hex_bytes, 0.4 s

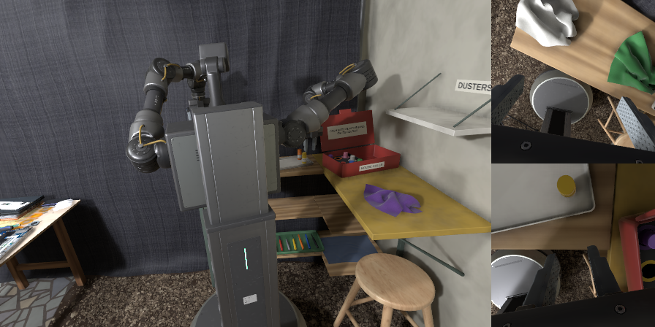R 303 429 1277, -3 99 13, 98 0 22, 34. L -251 253 1335, 0 100 0, 97 0 25, 110. Base. Camera 548, -3 36 93, 100 8 0

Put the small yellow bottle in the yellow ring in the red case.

AFA84B8E3800800800B02800800800800800800000800800800
